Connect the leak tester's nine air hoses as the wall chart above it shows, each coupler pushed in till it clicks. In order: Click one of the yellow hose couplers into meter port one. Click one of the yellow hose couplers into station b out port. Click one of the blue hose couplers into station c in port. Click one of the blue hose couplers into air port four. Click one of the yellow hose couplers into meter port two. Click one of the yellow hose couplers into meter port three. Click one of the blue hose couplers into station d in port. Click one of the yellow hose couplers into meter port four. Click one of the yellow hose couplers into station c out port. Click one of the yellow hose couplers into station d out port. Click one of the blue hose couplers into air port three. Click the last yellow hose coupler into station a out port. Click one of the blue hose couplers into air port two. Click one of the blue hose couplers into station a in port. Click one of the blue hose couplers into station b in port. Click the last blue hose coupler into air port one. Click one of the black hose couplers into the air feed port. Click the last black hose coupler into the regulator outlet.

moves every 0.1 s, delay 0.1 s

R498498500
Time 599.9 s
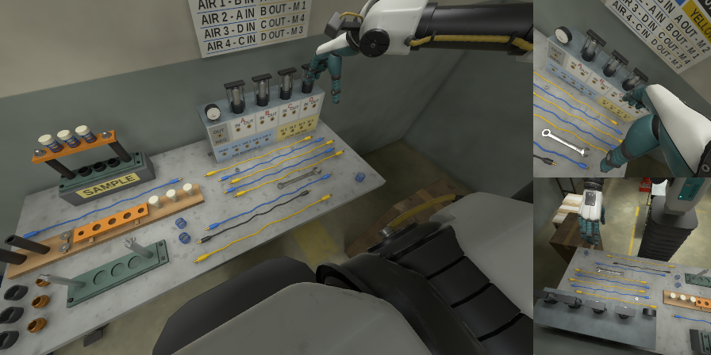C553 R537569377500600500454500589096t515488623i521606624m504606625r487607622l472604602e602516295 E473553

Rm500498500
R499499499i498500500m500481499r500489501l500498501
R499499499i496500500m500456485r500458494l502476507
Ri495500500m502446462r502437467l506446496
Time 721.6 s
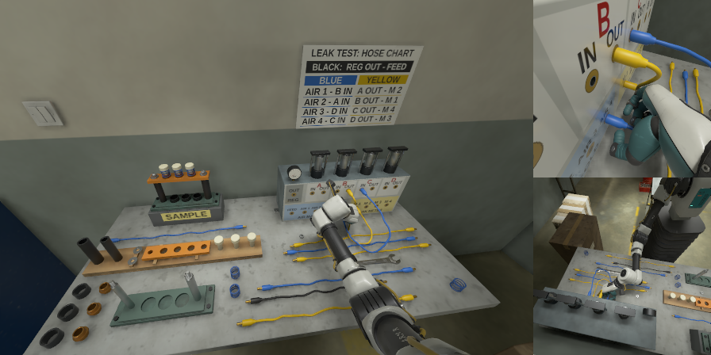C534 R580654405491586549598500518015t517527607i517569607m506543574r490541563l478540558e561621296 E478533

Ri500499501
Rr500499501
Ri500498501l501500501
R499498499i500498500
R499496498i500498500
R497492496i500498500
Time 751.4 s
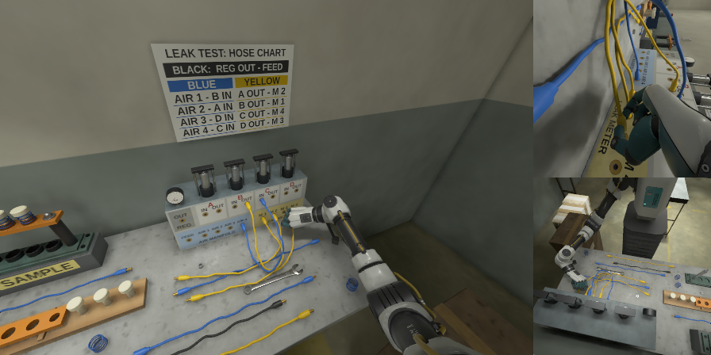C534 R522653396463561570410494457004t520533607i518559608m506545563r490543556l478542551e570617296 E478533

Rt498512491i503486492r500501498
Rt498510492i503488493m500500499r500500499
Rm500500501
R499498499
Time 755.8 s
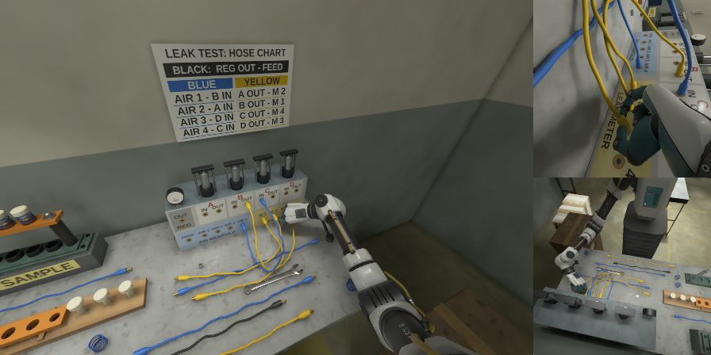C534 R522653400475568569405495471003t516534605i522558608m506545562r490544556l478542551e566619297 E478533

R499499500
R497501501
R496502503t502508496r500499500
R495502504
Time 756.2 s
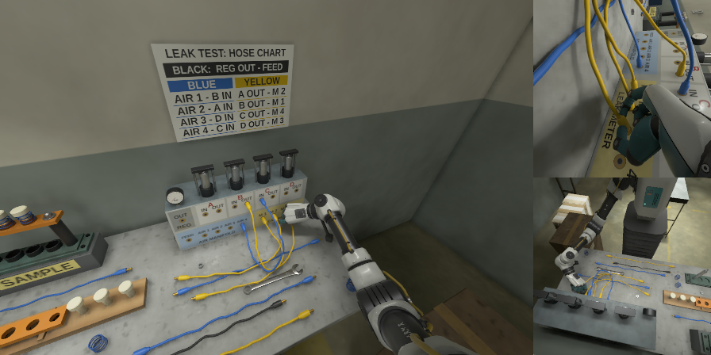C534 R521654400475568569405495471003t516534605i522558608m506545562r490544556l478542551e565619298 E478533

R495501505t503511495i499486493
R496500505
R497498505t502514493i501483490
R498495505502501500500t502517491i504481488
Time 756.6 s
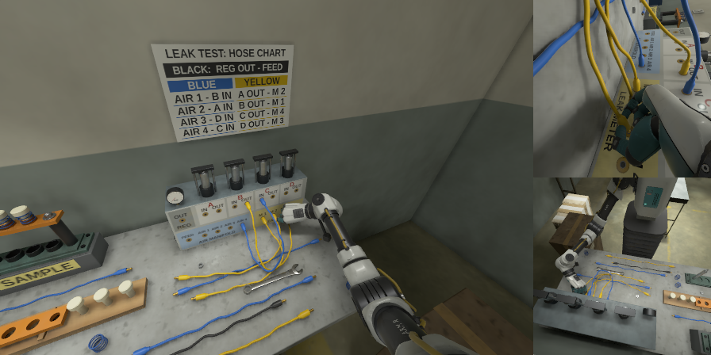C534 R520655402474569568405494470003t518534606i518559609m506545562r490543556l478542551e562618300 E478533

R498494506504501500500t502519488i505478485
R498493507505501501500t503522487i505477483
R498492507505501501500t503524485i506475481
R498492507504501501500t503525484i506474480
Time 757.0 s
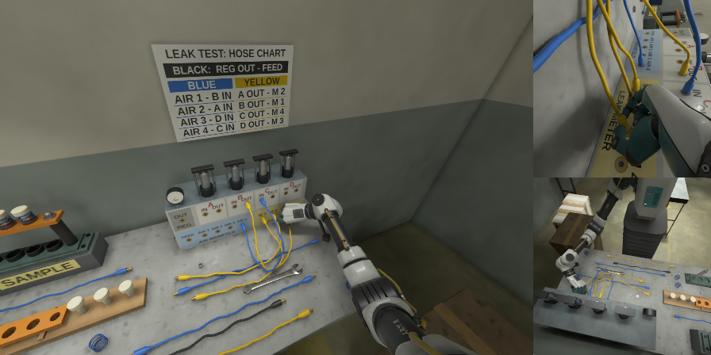C534 R520655403474566570405494470003t519534605i518559609m506545562r490543556l478542551e562618300 E478533

Rt502525484
hold
hold
R500491507
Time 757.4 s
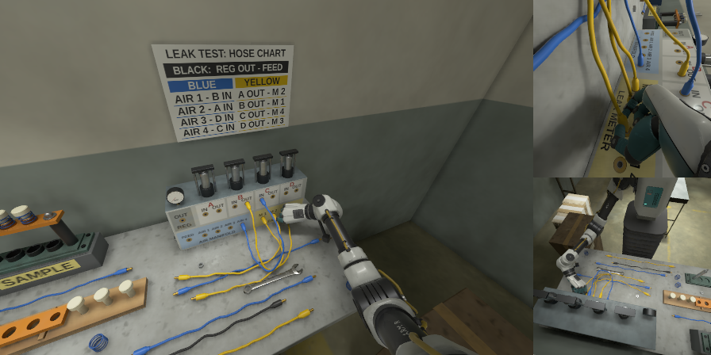C534 R520655403473565571405494470003t520535605i518559609m506545562r490543556l478542551e562619299 E478533

R501490507
R500490509
R500491511502500500500
R500492513502492500500
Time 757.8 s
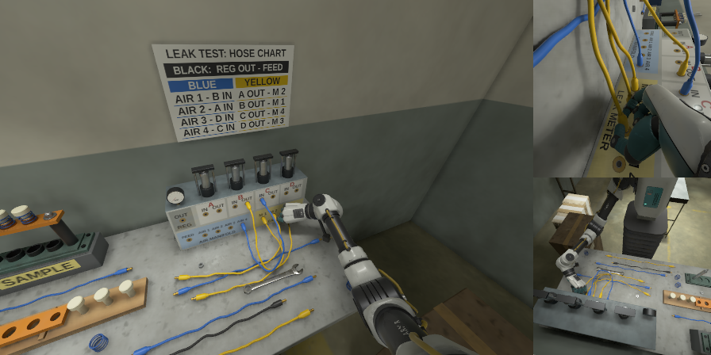C534 R520654403473565571405494469002t521535605i519559609m506545562r490543556l478542551e563618300 E478533

R499492515502485500500
R499492514502486500500
R498493511501491500500
R498493507501496500500t499520488
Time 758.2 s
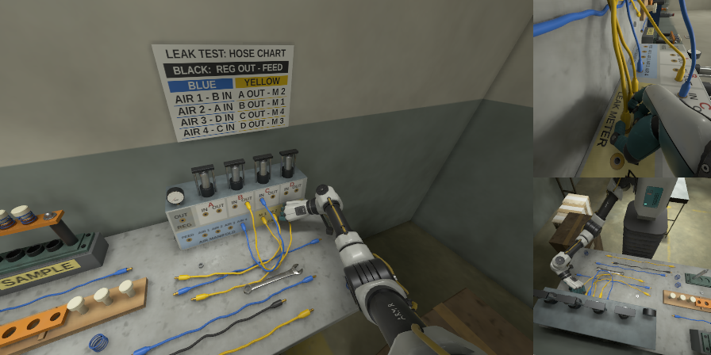C534 R519654405461565566412495454000t522539602i518559609m506545562r490543556l478542551e559612308 E478533

R498491506
Ri506476481
Rt500517491
hold
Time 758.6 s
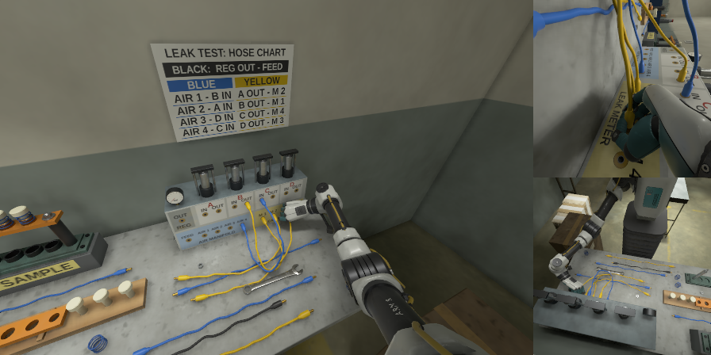C534 R519655405460565565413495451000t522542601i519554608m506545561r490543556l478542551e557609310 E478533

Rt500518489i506476480
Rt500519487i506475479
hold
Rt500521485
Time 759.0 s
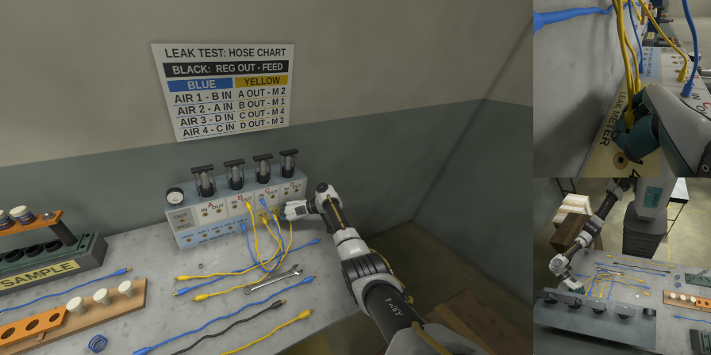C534 R519655405460565565413494451000t522542604i519552608m506545561r490543556l478542551e557609310 E478533

R499489504t500518487i505479482r500500501l500500501
R500490503t498506495i502492492m500499507r500499504l500500503
R500492503t495490501i499509499m500498512r500498508l501498506
R500493502t495485503i498515500r500499505l501498507
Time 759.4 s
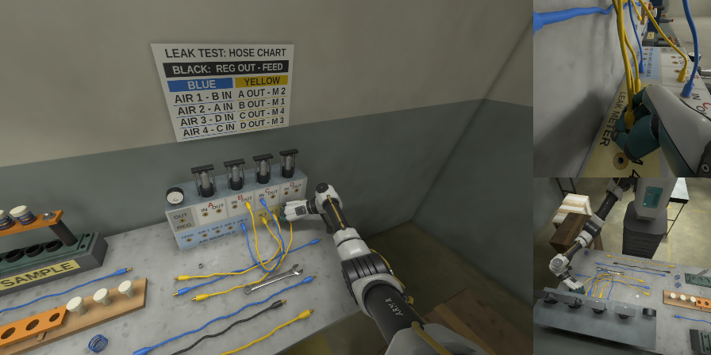C534 R519655405460565565413494451000t522542604i519553608m506544562r490542558l478542553e557609310 E478533

R499495501t494484503i498515499m500500511l501498505
R499499498t498490502i499510498m500501506r500500502l500499504
R499500496498502499500t499497500i499503500l500500503
R500497492496505498500m500500501r500500502l500500503
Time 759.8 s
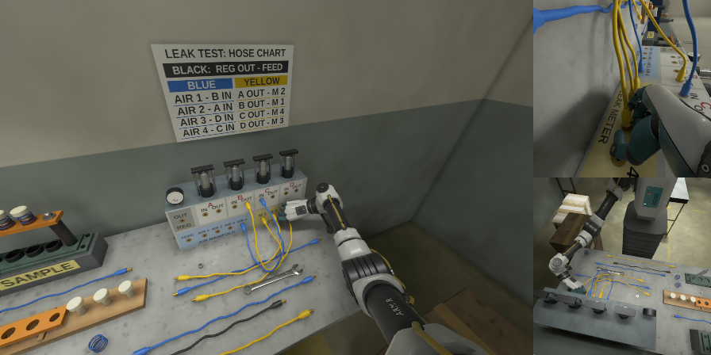C534 R519655406460564566413495452015t517526607i517568607m506543574r490541564l479539559e557609310 E478533

R500495489494507497500t501501499
R501494488494507497500r500499501
R501495490496506498500r500499501l500500499
hold
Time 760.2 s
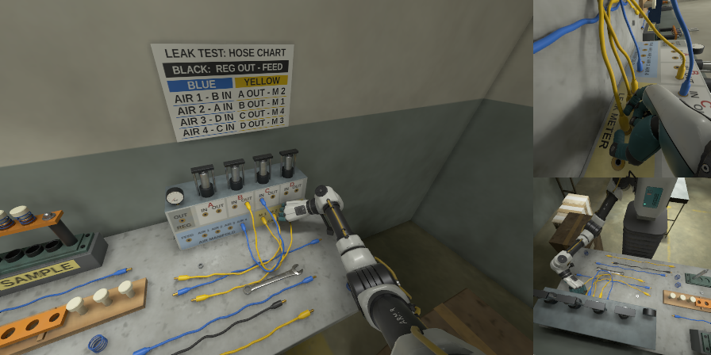C534 R520654402468570564409494460014t517527606i517568608m506543575r490541566l479539561e560614305 E478533

R500498498i500499500
Rl500500499
R499497499
hold
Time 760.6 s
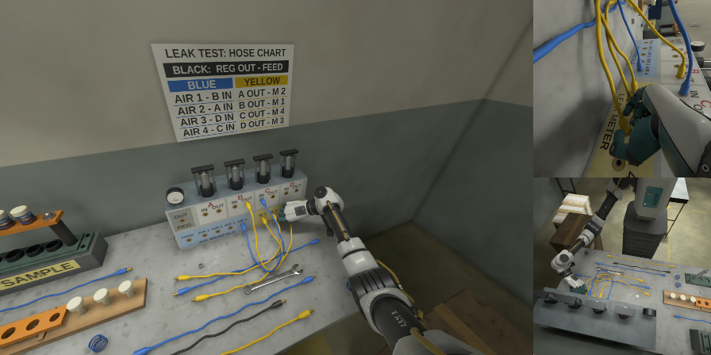C534 R521654402469570564408495462014t518527606i517568608m506543575r490540566l478539560e561615303 E478533

hold
R500497498
R499496497t500504500i501495500
hold
Rt500504500i501495500
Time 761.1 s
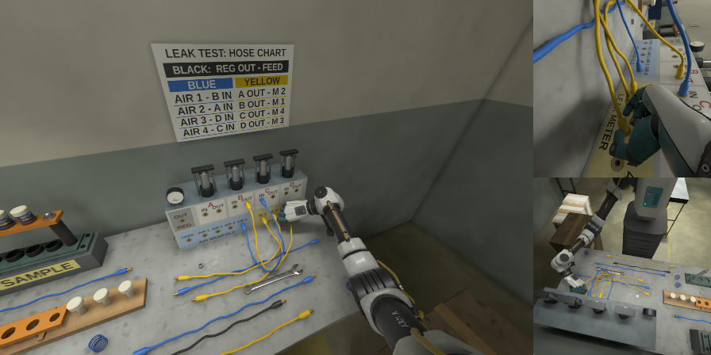C534 R520653401469570564408495461013t518527606i517566608m506543575r490540566l478539560e562615303 E478533

Ri500495500
Rt500502500i500495500
Rt500502500i500495500
Rt500499500i500499500
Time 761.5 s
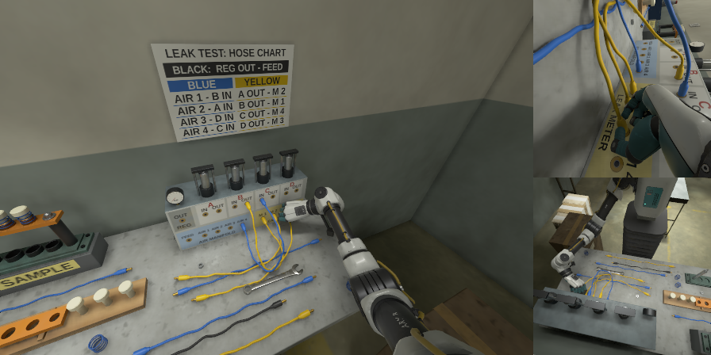C534 R520653401469570564408495461005t518531606i518560608m506543575r490540566l478539560e562615303 E478533

Rt501509495i502491494m500500498r500500498l501500499
Rt502519489i504482487m500500497r500500497l501500497
Rt503525484i505477482m500500497r500500497
Rm500500497r500500497l501500497
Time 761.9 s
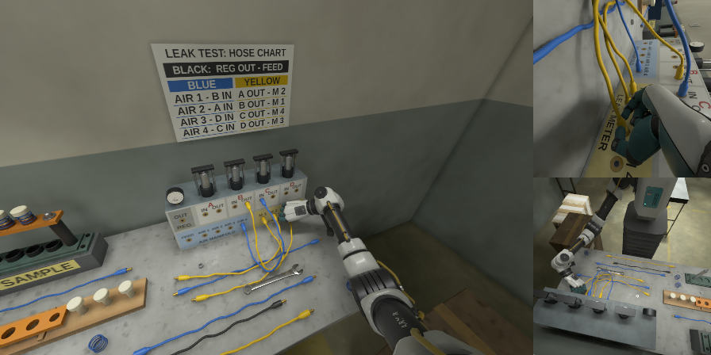C534 R520653401469570564408495462004t518532606i518559608m506543573r490540564l479539558e562615303 E478533

Rt503526483i505475481m500500497r500500497
Rm500500497r500500497l501500498
Rm500500497r500500497l500500498
hold
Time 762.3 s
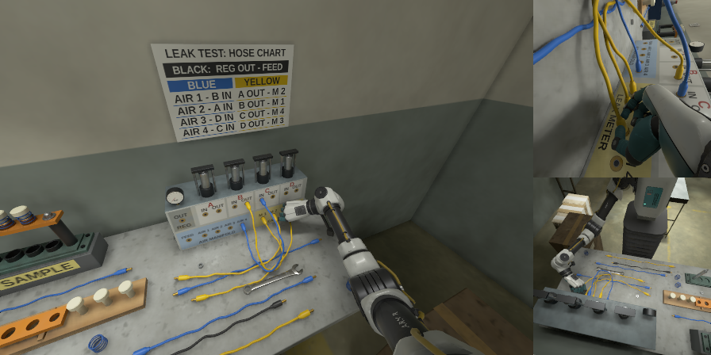C534 R520653401469570564408495462003t518533607i519559608m506543569r490540561l479539555e562615303 E478533

Rm500500497r500501497l500500498
R499498501500499500500
R498497503500498500500m500500497l500501498
R496496506500497500500
R495496510500495500500m500501498r499501499l500501499
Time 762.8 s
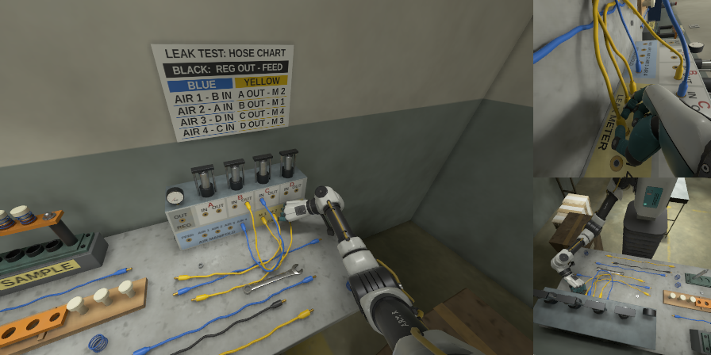C534 R520653402468571563408494460003t518533607i519559609m506543565r490541557l479539552e561614304 E478533

R494496514501493500500
R493495515501493500500
R493495514501495500500m500501500r500502499l500501499
R493495512501497500500
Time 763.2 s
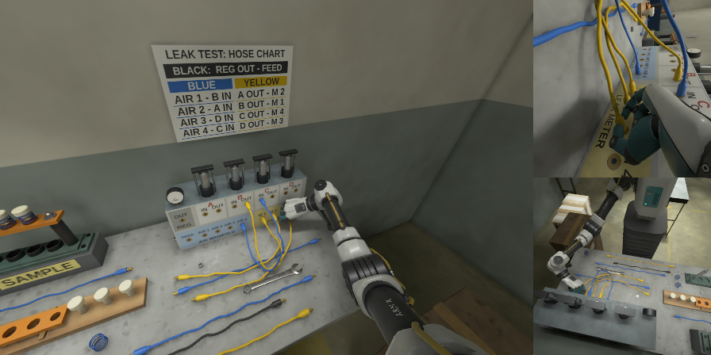C534 R519652404463571560412494453004t522533606i519559608m506544563r490541556l478540551e556609311 E478533

R494496509
R495497507
hold
R495498508
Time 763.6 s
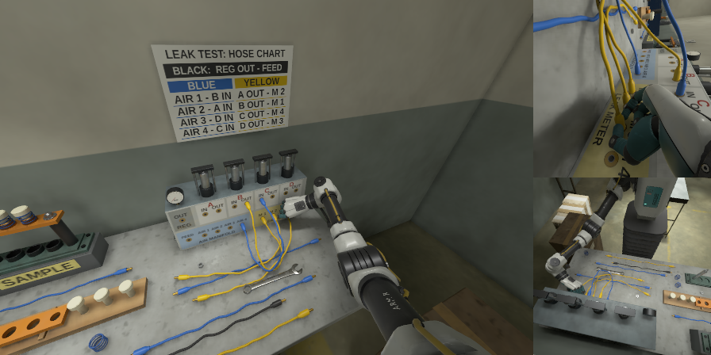C534 R519652406461570559414494450004t522534606i519559608m506545563r490543556l478541550e555607314 E478533

hold
hold
hold
R497498504
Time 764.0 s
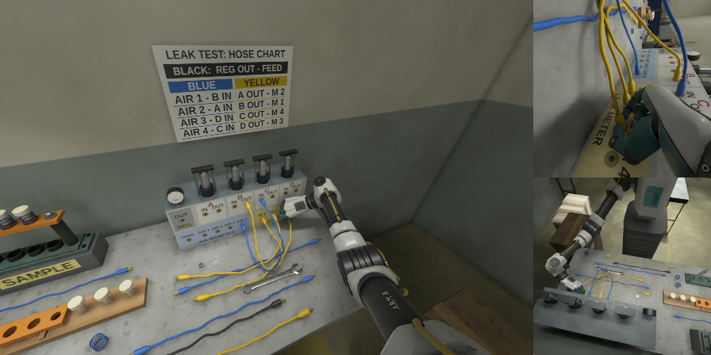C534 R519652406461570559414495450004t522534606i519559608m506545563r490543556l478541550e554606315 E478533

R499498501
R500498498
R501498495
R501498495
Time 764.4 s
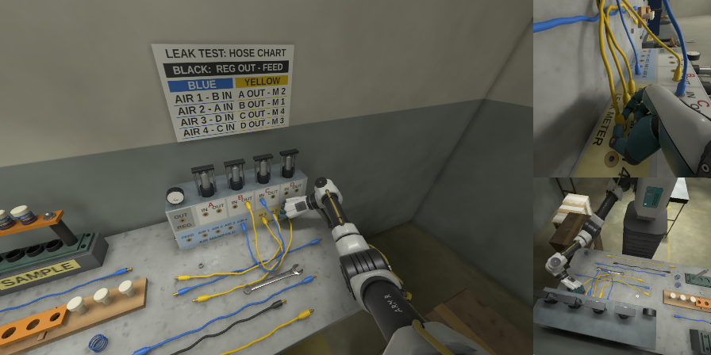C534 R520652404461570560413495450004t522534607i518559608m506545563r490543556l478541550e556608311 E478533

hold
hold
Rt499520487i504480486
Rt500507496i502492496
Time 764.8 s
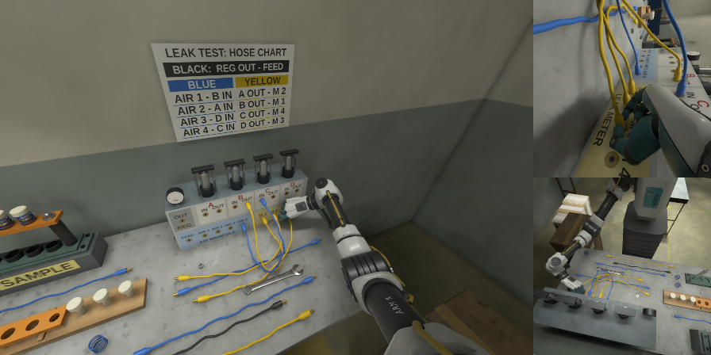C534 R520652404461570560413495451004t521533607i518559609m506545563r490543556l478541550e557608310 E478533

Rt500499500i500501500
Rt500497500i499503500
Rt501495500i499506500
Rt499493500i499508499m500499505r500498504l501498502
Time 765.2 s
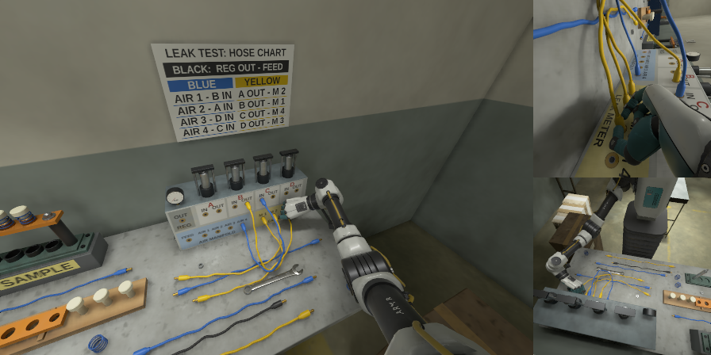C534 R520652403461571560413495450007t521531607i518561609m506545563r490543556l478541550e558609310 E478533

Rt497497500i499505499m500500506r500499504l501498505
Rm500500506r500498507l500499504
Rt498501499i500500499m500500506l500500506
R499498498i500499499m500499505r500500503
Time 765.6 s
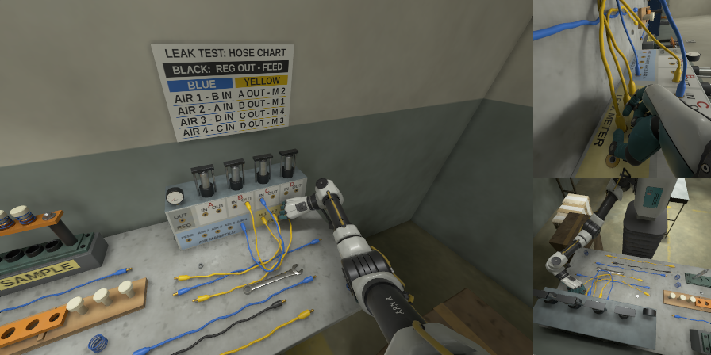C534 R520652403461570560413495450014t519527607i517567608m506545570r490541562l478540555e557609310 E478533

Rr500500502
Rt499500500r500500502
Rm500500501l500500501
Rr500500502
R500496498
R500494497
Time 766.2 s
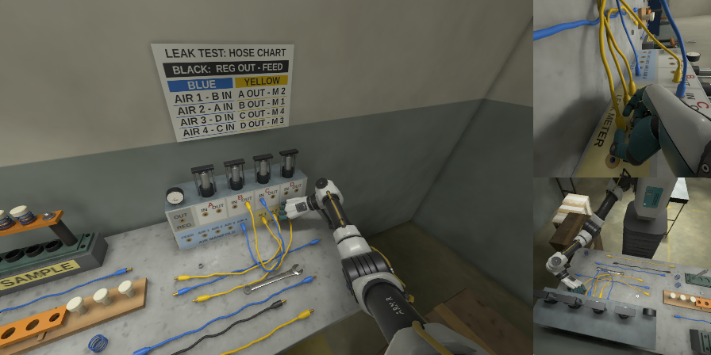C534 R520652403461570560413495450013t517528606i517566608m506543574r490541566l478539559e558609310 E478533

R501489494
R503482490
R506474486t500496500i500504500
R508469481
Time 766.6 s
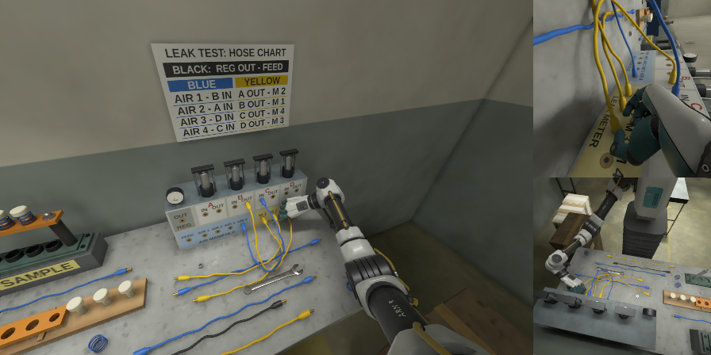C534 R521649402461570560413495450013t517528606i517566608m506543574r490541566l478540559e560610308 E478533

R508466478500503500500
R508465478499508499500
R508468480498515499500
R507472483497521499500
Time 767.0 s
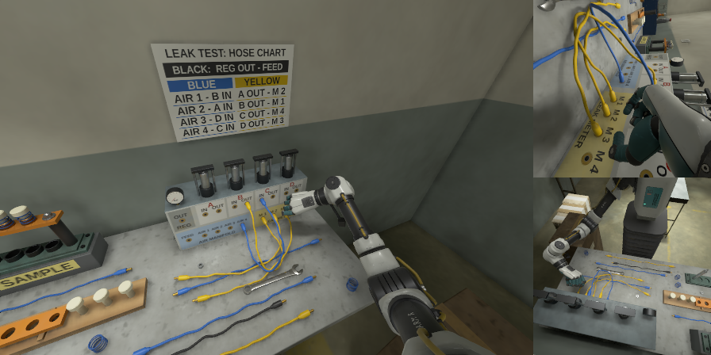C534 R524636394465571561411495455018t517524606i517570608m506544574r490541566l478540559e573612300 E478533

R506476485497526499500
R506478486497527499500
R507483484497528499500
R509489481497529499500
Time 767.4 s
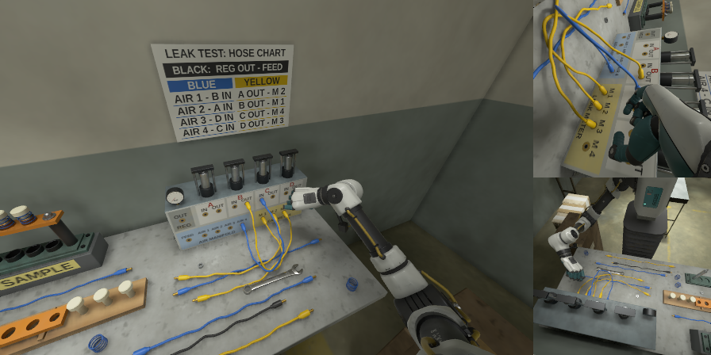C534 R528627389488574566401496487019t517524606i517570608m506544574r490541566l478540559e583613291 E478533

R510497479497530500500
R511503479497529500500
R510509483496529500500
R507515487496529500500
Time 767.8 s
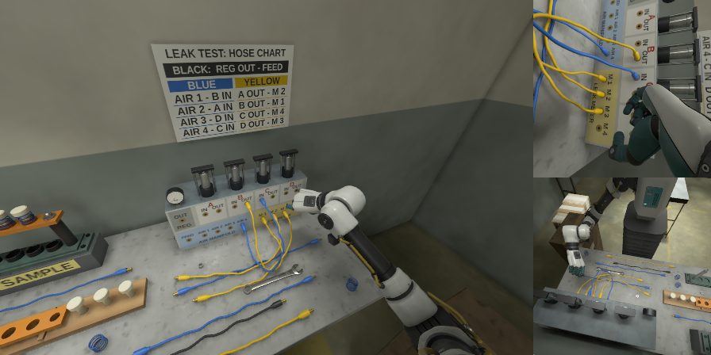C534 R534625381514577562404497527019t517524606i517570608m506544574r490541566l478540559e584618282 E478533

R504521491496529501500
R503524493496528501500
R503525494496528501500
R503526494497529501500
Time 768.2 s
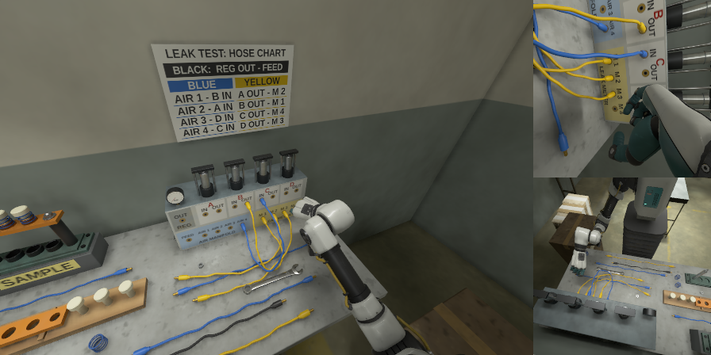C534 R537633376535581548421497562019t517524606i517570608m506544574r490541566l478540559e566631276 E478533

R502525494497527501500
R502525494497525501500
R502523494497520501500
R501518495498513500500
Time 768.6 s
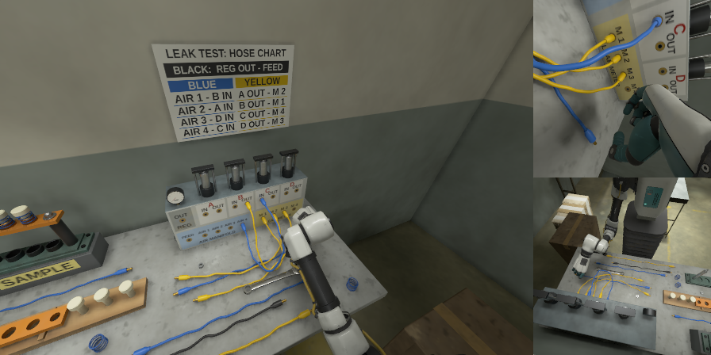C534 R540643373547583529450499586019t517524606i517570608m506544574r490541566l478540559e549636272 E478533

R500510497499506500500
R500504498500503500500
hold
hold
